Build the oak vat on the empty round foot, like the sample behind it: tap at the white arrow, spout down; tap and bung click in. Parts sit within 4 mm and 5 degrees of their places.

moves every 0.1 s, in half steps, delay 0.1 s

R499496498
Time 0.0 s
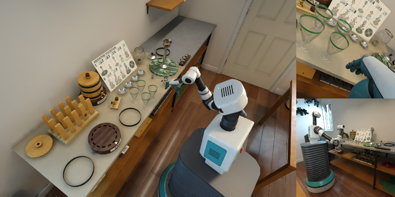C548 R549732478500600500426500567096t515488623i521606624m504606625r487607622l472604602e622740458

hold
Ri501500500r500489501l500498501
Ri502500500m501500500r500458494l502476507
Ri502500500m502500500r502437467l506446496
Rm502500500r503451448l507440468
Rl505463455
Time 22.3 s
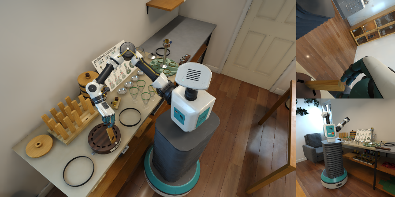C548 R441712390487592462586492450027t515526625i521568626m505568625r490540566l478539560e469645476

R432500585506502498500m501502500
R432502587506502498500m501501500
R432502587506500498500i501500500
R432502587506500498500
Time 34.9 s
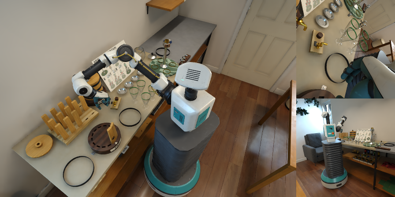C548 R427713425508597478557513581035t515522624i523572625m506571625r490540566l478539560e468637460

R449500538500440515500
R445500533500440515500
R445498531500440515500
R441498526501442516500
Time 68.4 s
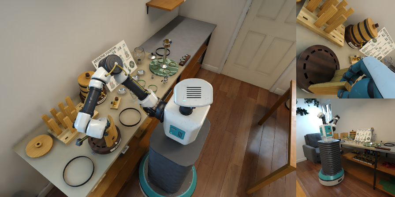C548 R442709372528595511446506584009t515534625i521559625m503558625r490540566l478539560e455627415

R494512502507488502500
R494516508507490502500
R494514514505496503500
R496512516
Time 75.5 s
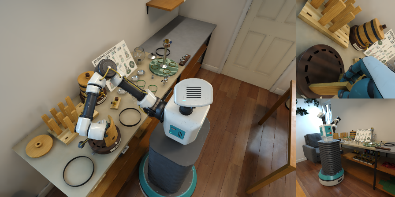C548 R439721376529595513442506582010t515534625i520559625m504558625r490540566l478539560e447636418

R502478499t500499500i500501500m500501500
R499460502t500498500i500503500m499503500
R482446510500496500500t500496500i499505500m499505500
R460448518501492498500t500489499i501511500m500511500
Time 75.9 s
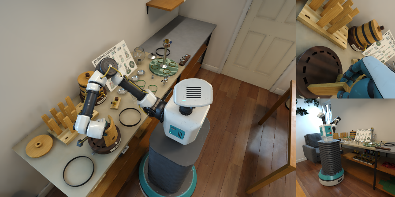C548 R438716376529595513442506581015t515531625i520561625m503561625r490540566l478539560e449635419

R431466529503488497500t500491500i502509500m502509500
R413490537503484497500i503506500
R404502542503482497500m502502500
R404504542505482496500t501500500
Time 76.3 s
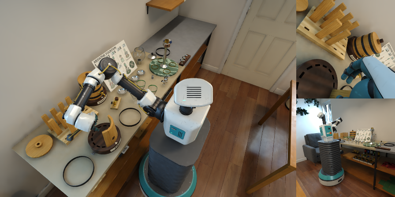C548 R420711384530594518434507575034t514522625i523571626m505571626r490540566l478539560e444645430

R404504542506482498500
R403502540506480498500
R403502540506480498500
R402502542506482498500
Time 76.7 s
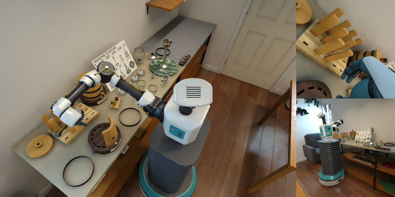C548 R400712392530592525425507566034t515522625i523571626m506571626r490540566l478539560e441654433

R400504543506482498500
R402504542504482499500
R411504537504482499500
R424508531504484499500
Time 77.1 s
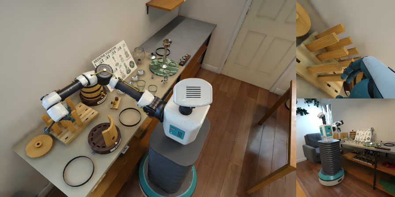C548 R380714401529590531418507557034t515522625i523571626m506571626r490540566l478539560e439656431

R444516523502488501500
R469520514501492502500
R487516506501496502500
hold
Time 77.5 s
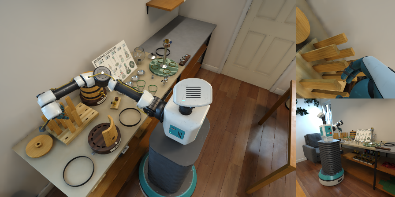C548 R372718404528590534415507552034t515522625i523571626m506571626r490540566l478539560e437658429

R502496499
hold
R502498501
R502514499
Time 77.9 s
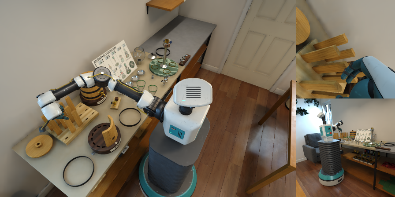C548 R371718404528590534415507552034t515522625i523571626m506571626r490540566l478539560e437657429

R502530499
R504536499
R504530499
R504516501
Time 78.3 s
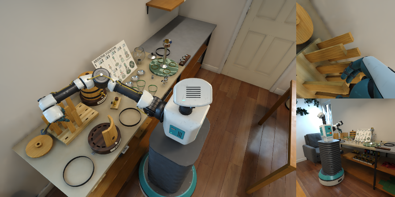C548 R371725404528590534415506552034t515522625i523571626m506571626r490540566l478539560e436660428

hold
hold
hold
Rt501513500i498489500m498487500
hold
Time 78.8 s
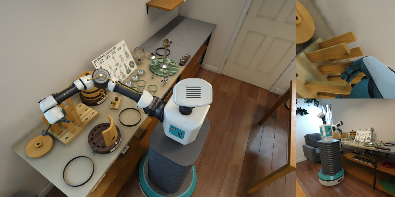C548 R371726404527590534415506552034t515522625i523571626m506571626r490540566l478539560e436660428

Ri498489500
R502496501
Rt500503499m500498499
Rt500505498i500496498m500497498
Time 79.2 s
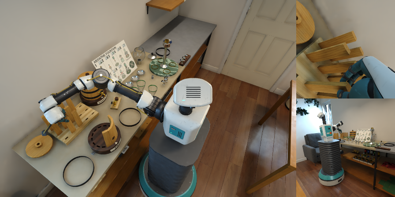C548 R371726404528590534415506552011t516533625i521560626m504559626r490540566l478539560e436660428

Rt500507498i500495498m500496498
Rt500509497i500495497m500496498
Rt500510497i500494498
Rt500512497m501496499
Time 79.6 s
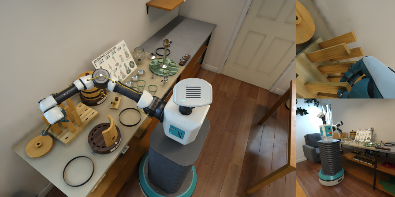C548 R371726404528590534415507552010t516534624i521559625m504558625r490540566l478539560e436660428

hold
hold
R504476501
R504456501
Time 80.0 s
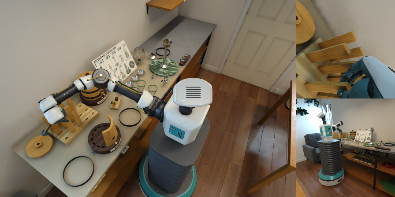C548 R371725404528590534415507552009t516535625i521559625m505559626r490540566l478539560e436660428

R506436498500504500500
R515430493500508500500
R541434475500520500500
R571450458500532500500
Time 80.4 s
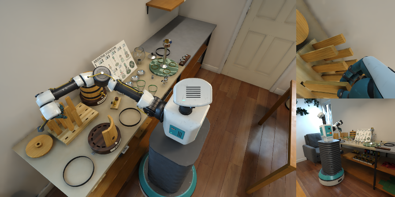C548 R373714403529590533417506555009t516535625i521559625m505559626r490540566l478539560e438655427

R590472444500540500500
R597488439500542500500
R597496439499542498500
R600498438499542498500
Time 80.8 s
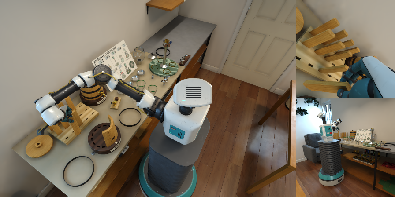C548 R393709389537590522438506578009t516535625i521559625m505559626r490540566l478539560e441646419

R599498439499542498500
R600498438500542500500
R599496439500542500500
R599496439499542498500
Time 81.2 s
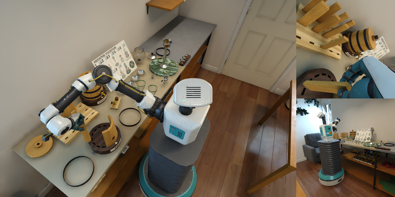C548 R410709378541590513459506591009t516535625i521559625m505559626r490540566l478539560e442641414

R595498442499540498500
R586498451498536499500
R563498479498524499500
R537496505498512499500
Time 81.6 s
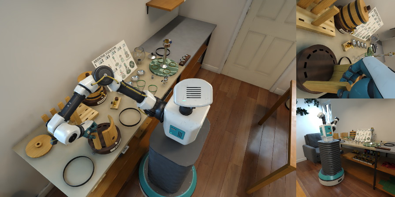C548 R430709367543590501485506599009t516535625i521559625m505559626r490540566l478539560e445637408

R517498514
R507498508
hold
hold
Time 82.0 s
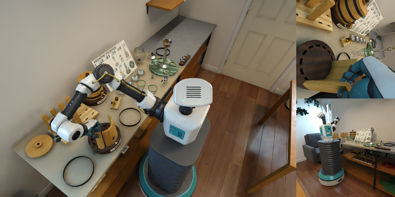C548 R431709368544590499487507599009t516535625i521559625m505559626r490540566l478539560e445637411

hold
hold
R497504505505496496500
R494512508508492493500
R497514511509492495500
